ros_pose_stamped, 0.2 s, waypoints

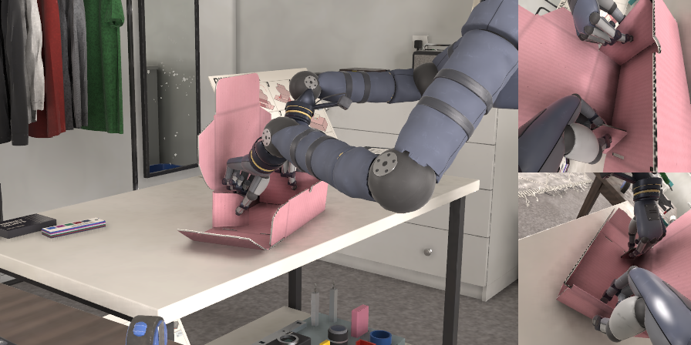R 540 -61 54, 0 -9 -100, 4 100 -9, 7, tips 14 29 124, 17 57 123, 6 45 63, -10 44 56, -22 41 50. L 579 134 39, 39 6 -92, -57 80 -19, 0, tips 14 -44 121, 16 -55 124, 6 -45 62, -10 -43 56, -22 -42 51. Base. Camera -44 1423 413, 40 -89 -21, -91 -41 0
right_pose: {position: {x: 0.5400, y: -0.0611, z: 0.0544}, orientation: {x: -0.020, y: -0.999, z: 0.044, w: 0.001}}
right_gripper: {position: 0.0066}
right_thumb: {thumb_x: 0.0144, thumb_y: 0.0292, thumb_z: 0.1244}
right_index: {index_x: 0.0172, index_y: 0.0566, index_z: 0.1229}
right_middle: {middle_x: 0.0061, middle_y: 0.0450, middle_z: 0.0630}
right_ring: {ring_x: -0.0098, ring_y: 0.0439, ring_z: 0.0556}
right_little: {little_x: -0.0221, little_y: 0.0414, little_z: 0.0505}
left_pose: {position: {x: 0.5793, y: 0.1341, z: 0.0389}, orientation: {x: -0.317, y: 0.927, z: -0.035, w: 0.196}}
left_gripper: {position: 0.0000}
left_thumb: {thumb_x: 0.0138, thumb_y: -0.0438, thumb_z: 0.1211}
left_index: {index_x: 0.0164, index_y: -0.0546, index_z: 0.1243}
left_middle: {middle_x: 0.0065, middle_y: -0.0452, middle_z: 0.0622}
left_ring: {ring_x: -0.0104, ring_y: -0.0427, ring_z: 0.0559}
left_little: {little_x: -0.0219, little_y: -0.0416, little_z: 0.0510}
base: {forward: 0.0000, left: 0.0000, turn_left: 0.000}

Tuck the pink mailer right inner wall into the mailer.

right_pose: {position: {x: 0.5416, y: -0.0612, z: 0.0461}, orientation: {x: -0.017, y: -0.999, z: 0.050, w: -0.002}}
right_gripper: {position: 0.0000}
right_thumb: {thumb_x: 0.0154, thumb_y: 0.0392, thumb_z: 0.1224}
right_index: {index_x: 0.0162, index_y: 0.0571, index_z: 0.1239}
right_middle: {middle_x: 0.0061, middle_y: 0.0440, middle_z: 0.0719}
right_ring: {ring_x: -0.0098, ring_y: 0.0409, ring_z: 0.0636}
right_little: {little_x: -0.0211, little_y: 0.0394, little_z: 0.0575}
left_pose: {position: {x: 0.5796, y: 0.1368, z: 0.0263}, orientation: {x: -0.317, y: 0.929, z: -0.028, w: 0.189}}
left_thumb: {thumb_x: 0.0192, thumb_y: -0.0693, thumb_z: 0.1077}
left_index: {index_x: 0.0225, index_y: -0.0256, index_z: 0.1079}
left_middle: {middle_x: 0.0064, middle_y: -0.0437, middle_z: 0.0633}
left_ring: {ring_x: -0.0106, ring_y: -0.0430, ring_z: 0.0557}
left_little: {little_x: -0.0215, little_y: -0.0416, little_z: 0.0510}
base: {forward: -0.0001, left: 0.0000, turn_left: -0.001}
